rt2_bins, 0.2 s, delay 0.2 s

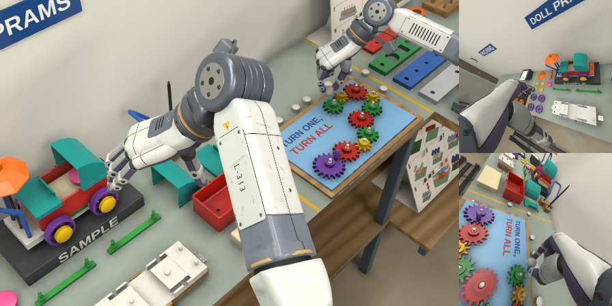R 324 -613 91, 1 0 -100, 93 37 1, 8, tips 15 31 124, 15 62 125, 7 45 62, -10 43 56, -22 42 51. L 625 -2 420, 0 0 -100, -100 0 0, 96, tips 15 12 123, 21 -106 124, 4 -106 125, -13 -107 122, -28 -104 102. Base. Camera 484 548 1074, 5 -68 -73, -100 -9 1

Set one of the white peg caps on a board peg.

0 127 127 125 128 128 130 255 128 128 128 128 128 128 128 128 128 128 128 128 128 128 128 128 128 128 128 128 128 0 128 128 128 128 128 128 128 128 128 128 128 128 128 128 128 128 128 128
